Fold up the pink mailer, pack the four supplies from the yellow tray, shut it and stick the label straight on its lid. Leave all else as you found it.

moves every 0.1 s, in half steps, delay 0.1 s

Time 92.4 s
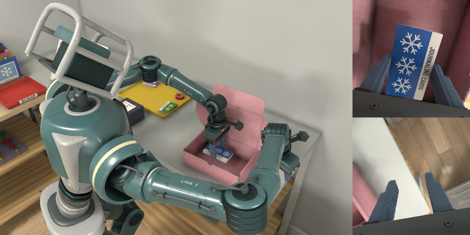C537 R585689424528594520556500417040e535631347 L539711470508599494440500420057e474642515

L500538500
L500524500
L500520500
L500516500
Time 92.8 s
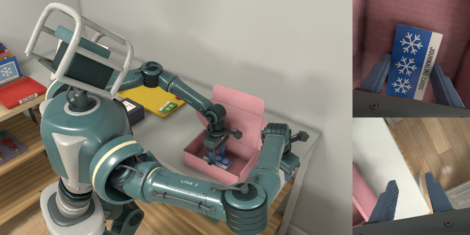C537 R585689424528594520556500417040e535631347 L539719470509599494440500420057e474646514

hold
hold
hold
L499504501500500500540
L499504501500500500540
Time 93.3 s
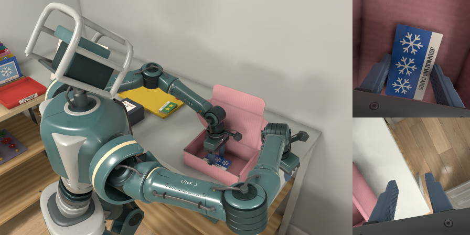C537 R585689424529594520556500417040e535631347 L539720470509599494440500420057e474646514

L500502500500500500540
L500498500500500500535
hold
L500500500
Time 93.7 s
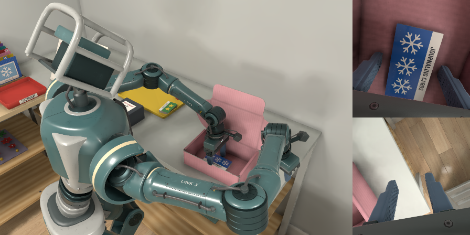C537 R585689424528594520556500417040e535631347 L539721470509599494440500420087e474646514

hold
hold
L500478500e500482500
L500438500e496458504
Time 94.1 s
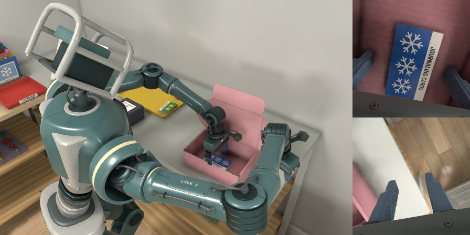C537 R585689424528594520556500417040e535630347 L539720470508599494440500420104e474645515

L501412501
L500406500
L482420513499496501500
L451444536497490500500
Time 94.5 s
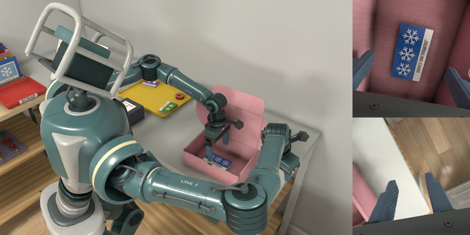C537 R585689424528594520556500417040e535631347 L539704470509599494440500420104e473637516

L425466556496484499500
L408480568494480497500
L398486575494478497500
L396488575493478499500
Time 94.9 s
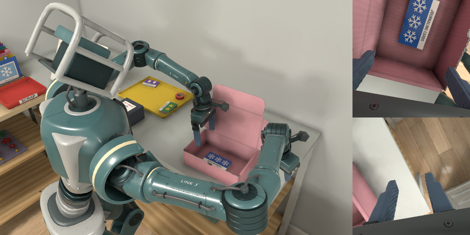C537 R585689424528594520556500417040e535631347 L524695481511599492449499414104e460629532

L396488575493480499500e383490577
L396488575493480499500e374494566
L411492582494482500500e379504552
L442498590497490500500
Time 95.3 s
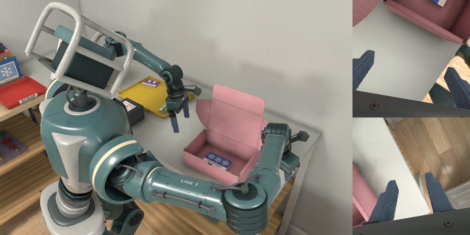C537 R585689424528594520556500417040e535630347 L501692498516598489464495407104e434627549

L479504603500498503500
L513510616504506504500
L515514623504512504500
L490514621507514504500
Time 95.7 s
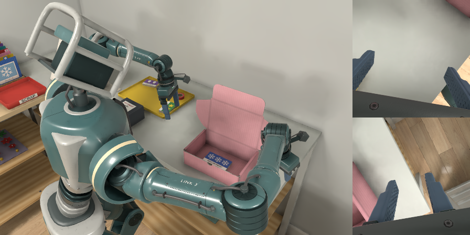C537 R585689424528594520556500417040e535630347 L496692523515598489465495407104e417632556

L468514620509514502500e456508506
L467516622509514502500
L478518618507514504500
L489524609507514504500
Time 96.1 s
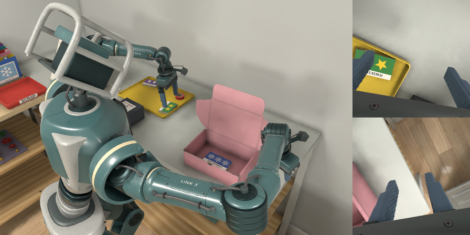C537 R585689424529594520556500417040e535631347 L490695547512599492456498410104e409634557

L496522578506510503500
L500512535
hold
hold
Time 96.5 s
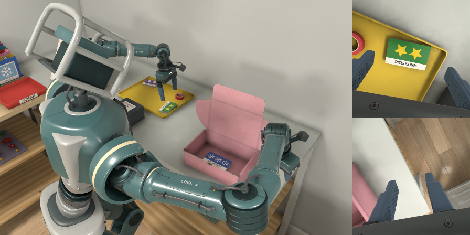C537 R585689424529594520556500417040e535631347 L489699564509599494449500414104e410637557

hold
L497528503500500500506
L493556507
L489566509
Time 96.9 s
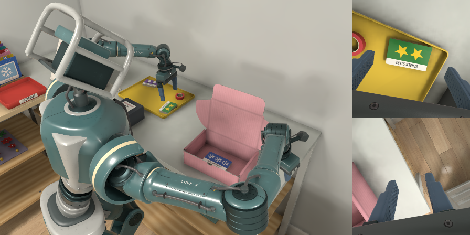C537 R585689424529594520556500417040e535631347 L488701564509599495449500414109e410637557

L490560507500502500500
L496550504
L500538500
L499532499
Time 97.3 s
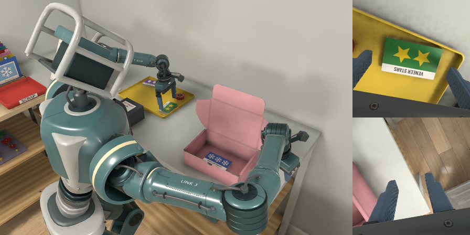C537 R585689424528594520556500417040e535631347 L487715565508599494449499414110e410643557

L500528500e506504500
L500518500
hold
hold
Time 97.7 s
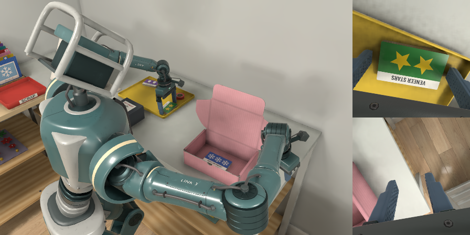C537 R585689424529594520556500417040e535630347 L487720565509599494449500414110e411644557

hold
hold
L500498500500500500496
hold
L500500500500500500496
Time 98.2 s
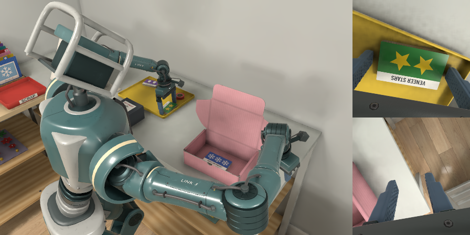C537 R585689424528594520556500417040e535630347 L487720565509599495449500414106e411644557

hold
L500500500500500500496
hold
L500500500500500500496
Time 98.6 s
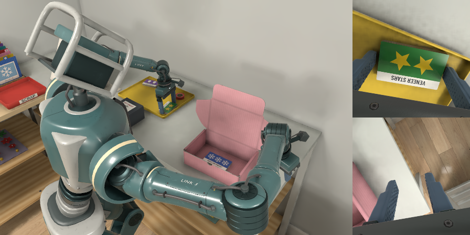C537 R585689424528594520556500417040e535630347 L487720565509599495449500414099e411644557

hold
L500500500500500500496
hold
L500500500500500500496
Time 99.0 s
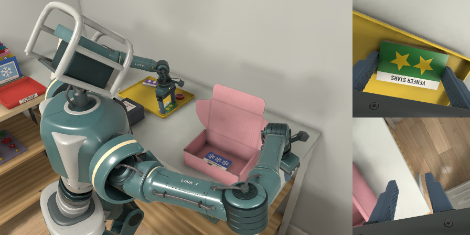C537 R585689424528594520556500417040e535630347 L487720565509599495449500414091e411644557

hold
hold
L500500500500500500496
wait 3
L500496500
L500474500
L500446500
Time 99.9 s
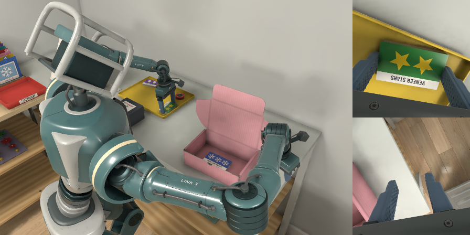C537 R585689424528594520556500417040e535630347 L487720565509599495449500414089e411644557

L500420500
L500408494
L503416470500496500500
L505432442500492500500
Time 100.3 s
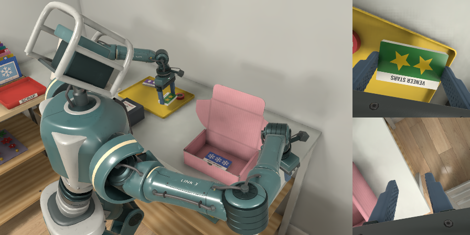C537 R585689424528594520556500417040e535630347 L487704565509599495449500414089e408639557

L508446412499490501500e505468494
L512460392497488503500
L532478385497486503500
L546494388496484502500
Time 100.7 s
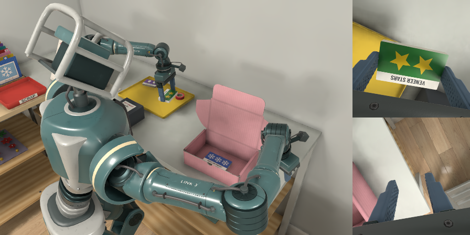C537 R585689424528594520556500417040e535631347 L488691547509599495456500410089e409632556

L532502385496486502500
L503500381497488500500e541480488
L479500381497488500500e531476487
L478500385497490500500
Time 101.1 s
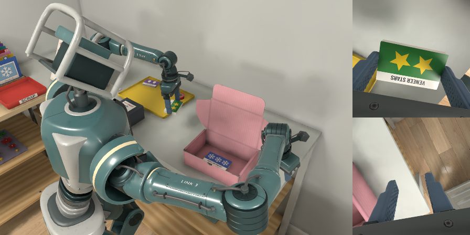C537 R585689424528594520556500417040e535631347 L495691521508599494466498406089e421629554

L517504404499500501500
L561506425500510500500
L582508434500516500500
L588508437500518497500
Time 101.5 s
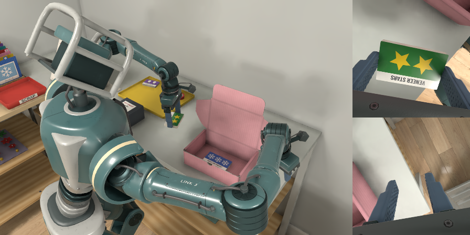C537 R585689424528594520556500417040e535631347 L498691500508600494466497406089e435625548

L589508438501518496500
L592506438501518496500
L592508438501518499500e579510429
L592508441501518499500e575512422
